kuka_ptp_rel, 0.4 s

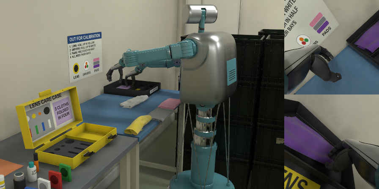R joints 64 1 -24 30 15 -43 9, 718 -163 845, 8 1 -100, 99 9 8, 23, tips 15 30 123, 21 66 125, 4 68 124. L joints 84 34 -87 93 40 -72 75, 611 169 962, 8 1 -100, -98 -15 -9, 60, tips 15 -9 124, 21 -84 125, 4 -84 125. Torso joints 324. Base. Camera -749 1958 1462, 52 -81 -26, -84 -54 1

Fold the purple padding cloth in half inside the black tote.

R: PTP_REL {A1 -0.85, A2 0.38, A3 -0.02, A4 1.74, A5 -0.15, A6 -0.54, A7 0.35}
R: GRIP(0.0)
R: SET_thumb({thumb_x 1.6, thumb_y 14.6, thumb_z -5.2})
R: SET_index({index_x -0.7, index_y -10.3, index_z -3.4})
R: SET_middle({middle_x 0.0, middle_y -6.2, middle_z -1.6})
L: GRIP(60.1)
